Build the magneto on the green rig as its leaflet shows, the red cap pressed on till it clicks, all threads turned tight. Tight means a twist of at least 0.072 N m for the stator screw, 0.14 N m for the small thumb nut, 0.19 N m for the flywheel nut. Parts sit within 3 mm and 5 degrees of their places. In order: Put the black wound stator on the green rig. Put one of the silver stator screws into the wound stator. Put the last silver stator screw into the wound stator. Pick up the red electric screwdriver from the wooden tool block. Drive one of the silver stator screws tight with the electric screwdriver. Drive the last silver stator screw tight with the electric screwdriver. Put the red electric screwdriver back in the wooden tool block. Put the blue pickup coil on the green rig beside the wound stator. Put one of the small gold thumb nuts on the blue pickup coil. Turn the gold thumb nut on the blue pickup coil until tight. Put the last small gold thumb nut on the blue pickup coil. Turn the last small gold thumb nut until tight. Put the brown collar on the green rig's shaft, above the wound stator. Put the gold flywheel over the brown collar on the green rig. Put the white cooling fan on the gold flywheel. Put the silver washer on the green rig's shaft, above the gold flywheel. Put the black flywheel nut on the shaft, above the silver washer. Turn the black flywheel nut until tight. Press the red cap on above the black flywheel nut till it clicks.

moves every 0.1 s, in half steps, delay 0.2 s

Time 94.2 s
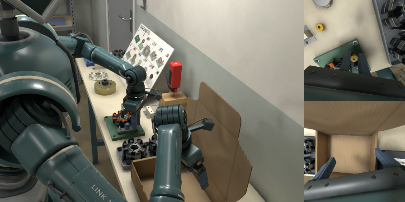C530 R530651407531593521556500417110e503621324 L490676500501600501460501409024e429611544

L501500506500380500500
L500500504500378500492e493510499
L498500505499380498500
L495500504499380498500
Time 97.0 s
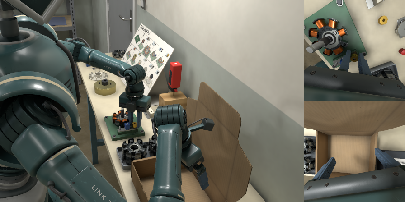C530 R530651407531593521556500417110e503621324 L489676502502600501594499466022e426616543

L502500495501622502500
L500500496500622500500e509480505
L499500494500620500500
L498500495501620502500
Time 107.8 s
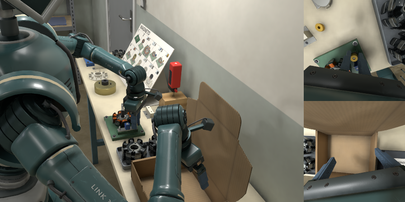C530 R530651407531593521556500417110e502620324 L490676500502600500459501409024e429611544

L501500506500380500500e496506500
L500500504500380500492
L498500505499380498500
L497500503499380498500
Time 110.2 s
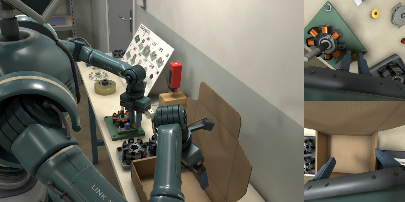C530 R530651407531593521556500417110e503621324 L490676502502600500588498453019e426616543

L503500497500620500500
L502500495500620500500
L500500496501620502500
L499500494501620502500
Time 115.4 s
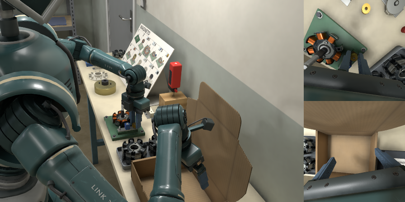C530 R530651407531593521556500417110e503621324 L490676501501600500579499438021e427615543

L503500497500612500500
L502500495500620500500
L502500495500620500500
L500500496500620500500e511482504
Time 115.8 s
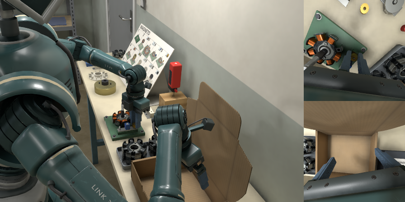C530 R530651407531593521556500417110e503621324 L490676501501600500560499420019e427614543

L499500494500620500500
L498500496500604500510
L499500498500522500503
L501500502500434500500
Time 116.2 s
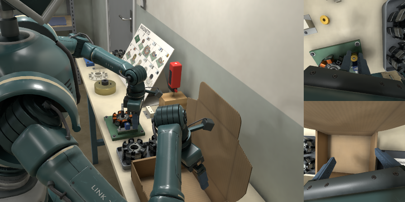C530 R530651407531593521556500417110e503621324 L490676500501600500476500403019e429611544

L500500504500390500500
L501500506500380500500
L501500506500378500500
L498500505500378500500
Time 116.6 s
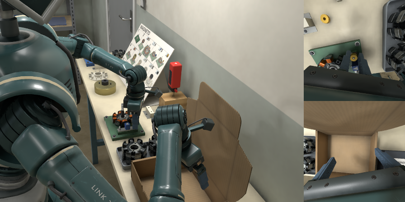C530 R530651407531593521556500417110e503621324 L490677500501600500501500400022e429612543

L495500504500380500500e493506499
L496500502500396500488
L500502500500478500500
L503500497500568500500
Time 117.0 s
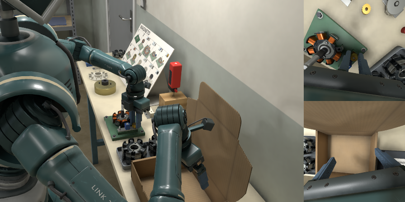C530 R530651407531593521556500417110e503621324 L490676502502600500579499438022e427615543

L503500497500612500500
L503500497500620500500
L502500495500620500500
L500500496502622499500
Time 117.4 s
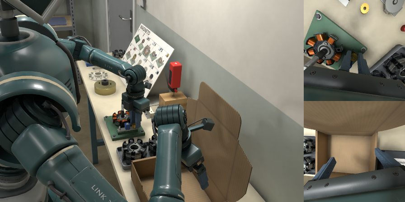C530 R530651407531593521556500417110e503621324 L490676501501600500561499420019e427614543

L499500494502620499500
L498500496500604500510e508484503
L499500498500522500503
L501500502500432500500
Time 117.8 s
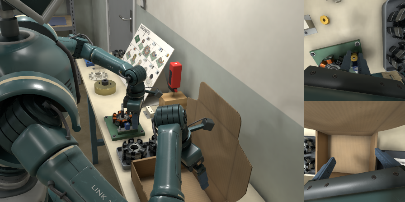C530 R530651407531593521556500417110e503621324 L490677500501600500476500403019e429612543

L502500504500388500500
L501500506500380500500
L498500505500380500500
L496500506498380501500
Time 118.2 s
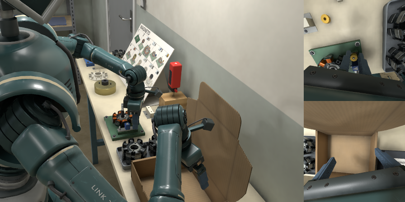C530 R530651407531593521556500417110e503621324 L490677500501600500501500400022e429612543

L495500504500380500500e493508499
L497500503500396500488
L500500500500478500500
L504500498500568500500
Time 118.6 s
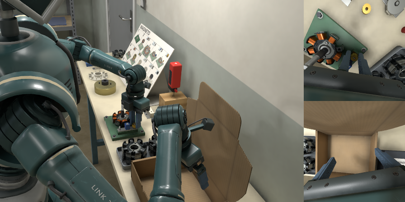C530 R530651407531593521556500417110e503621324 L490676502501600500579499438022e427615543

L503500497500612500500
L503500497500620500500
L502500495502620499500
L500500496502620499500
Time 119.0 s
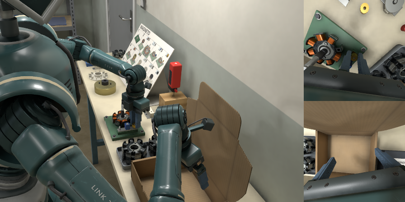C530 R530651407531593521556500417110e503621324 L490676501501600500560499420019e427614543

L500500496500620500500e510484502
L500500496500604500510
L499500498500522500503
L501500502500434500500
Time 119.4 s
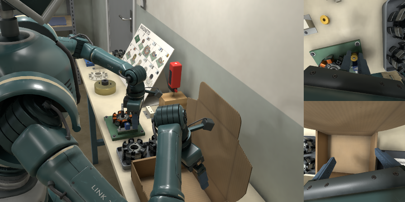C530 R530651407531593521556500417110e503621324 L490677500501600500476500403019e429611544

L500500504500388500500
L498500505498380501500
L498500505498380501500e493508499
L498500505500380500500
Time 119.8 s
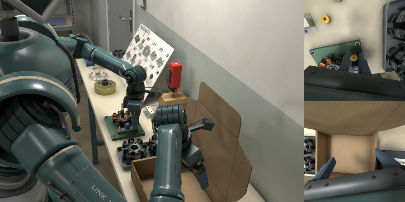C530 R530651407531593521556500417110e503621324 L490677501501600500501500400022e429612543

L497500503500378500500
L497500503500396500488
L500500500500478500500
L502500499501568502500
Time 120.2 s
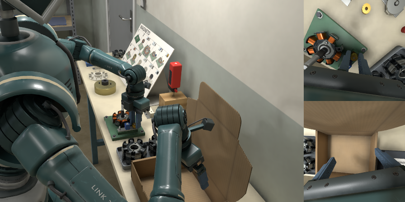C530 R530651407531593521556500417110e503621324 L490677501502600500579499438022e427615543

L503500497501612502500
L503500497500620500500e511482504
L502500495500620500500
L500500496500620500500
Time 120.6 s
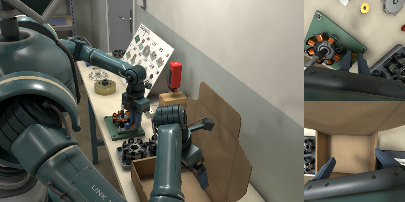C530 R530651407531593521556500417110e503621324 L490677501501600500560499420019e427614543

L500500496499620498500
L500500496499610498510
L499500498500556500500
L500500500500484500500
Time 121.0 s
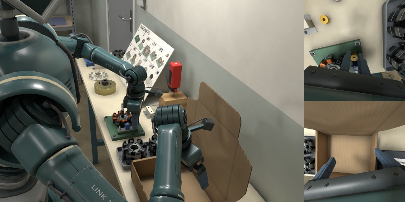C530 R530651407531593521556500417110e503621324 L490677500501600500476500403019e429611544

hold
hold
L500500500500500500492
hold
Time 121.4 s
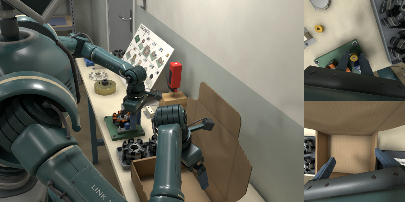C530 R530651407531593521556500417110e503621324 L490677500501600500465500406029e429611544

hold
hold
L500500500500492500500
L499500503500456500500
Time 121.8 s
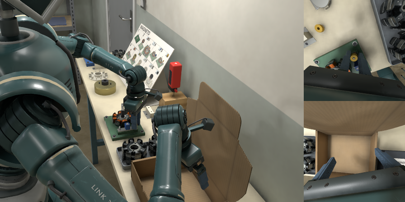C530 R530651407531593521556500417110e503621324 L490677500501600500465500406021e429611544

L500500504500416500500
L501500506500398500500
L500500504500394500500
L499500503500392500500
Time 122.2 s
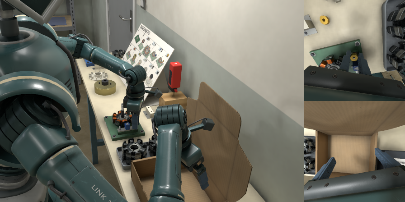C530 R530651407531593521556500417110e503621324 L490676501501600500496500400021e428612543

L497500503500394500500e495508498
L497500503500394500500
L497500503500400500486
L498500501500436500500
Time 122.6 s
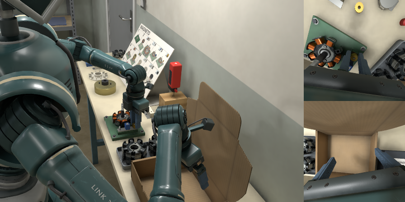C530 R530651407531593521556500417110e503621324 L490676501501600500568499426021e427615543

hold
hold
L500500500500506500500
L502500499500540500500
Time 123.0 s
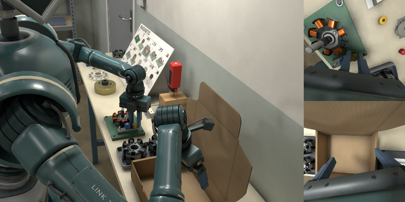C530 R530651407531593521556500417110e503621324 L490677502501600500594499466019e426616542

L502500499500576500500
L503500497500592500500
L501500497500594500500
L501500497500594500500e510486502
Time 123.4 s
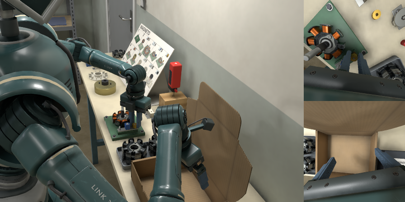C530 R530651407531593521556500417110e503621324 L490677502501600500581499442020e427615543

L501500497500596500500
L501500497500594500500
L501500497500588500500
L499500498500556500500
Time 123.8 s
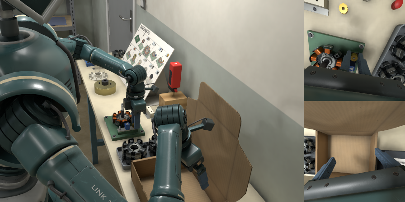C530 R530651407531593521556500417110e503621324 L490677501501600500525500403019e428613543

L500500500500522500500
hold
hold
L498500501502518499500
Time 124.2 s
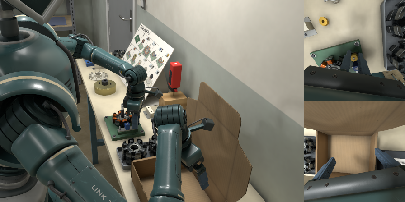C530 R530651407531593521556500417110e503621324 L490677500501600500483500401019e429612543

L498498501503534501500
L500498500501528502500
hold
hold
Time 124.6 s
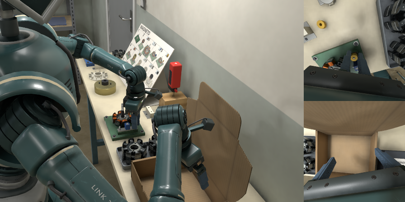C530 R530651407531593521556500417110e503621324 L490677500501600500471501404019e429612543

L500498500502500499510
L500498500502500499505
hold
hold
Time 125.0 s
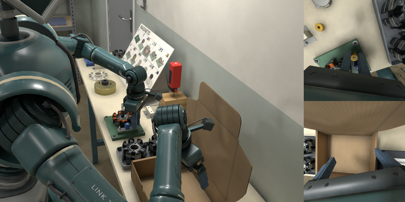C530 R530651407531593521556500417110e503621324 L490676500501600501466501406021e429612543

L500498500
L500482500500498500500
L500464500500492500500
L502466504499480498500
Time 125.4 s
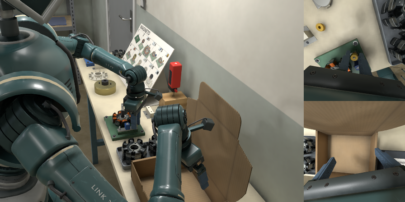C530 R530651407531593521556500417110e503621324 L490676500501600501466502406024e429612543

L507480506498466496506
L513492510499454494500
L518498516499446492500
L525504522500442491500e498498501
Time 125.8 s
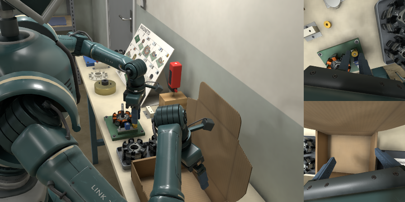C530 R530651407531593521556500417110e503621324 L491670501502600501480501402025e429610544

L528508525502440490500
L531510526503438492500
L530510528503438492500
L527510527503440492500
